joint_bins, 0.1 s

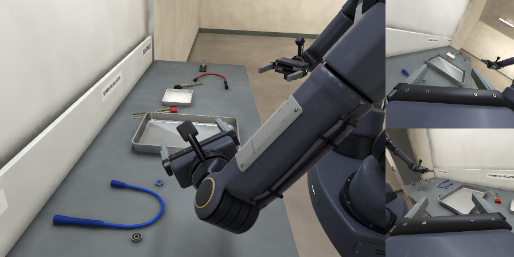R joints 99 24 34 114 46 87 33, 298 -358 1051, 58 81 -8, 81 -59 -2, 110. L joints 32 28 -1 112 72 76 55, 459 202 1062, 43 -90 -8, -82 -43 39, 110. Torso joints 542. Base. Camera 341 737 1358, 19 -87 -45, -97 -24 4

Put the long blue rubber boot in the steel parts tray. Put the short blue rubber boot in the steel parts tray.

119 127 130 134 137 109 128 162 125 127 127 126 129 118 132 162 128 128 128 128
